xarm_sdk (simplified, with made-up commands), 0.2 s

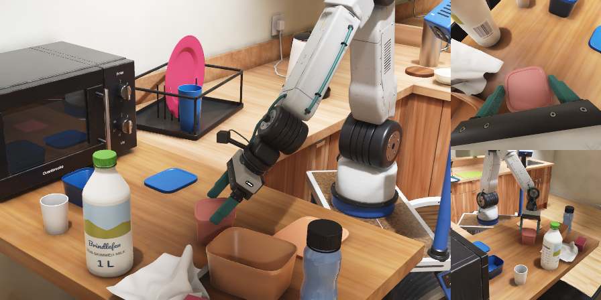R 669 272 81, 60 -8 -80, -2 -100 8, 90. Camera 787 1521 732, -10 -92 -38, -99 10 2
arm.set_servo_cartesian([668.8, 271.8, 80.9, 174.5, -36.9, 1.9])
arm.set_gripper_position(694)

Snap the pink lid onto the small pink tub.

arm.set_servo_cartesian([667.4, 271.3, 76.4, 177.8, -40.0, -0.2])
arm.set_gripper_position(656)
